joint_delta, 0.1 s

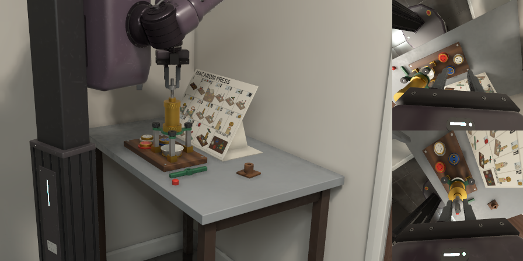R joints 118 14 -106 118 -70 20 143, 352 1 281, 0 0 -100, 78 -63 0, 25. L joints 122 50 -124 126 -72 12 -63, 387 202 243, -1 0 -100, 72 70 -1, 47. Torso joints 751. Base. Camera -910 -1163 630, 74 61 -29, 64 -76 2

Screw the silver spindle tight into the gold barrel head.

R489503511498485496594512 B500500500
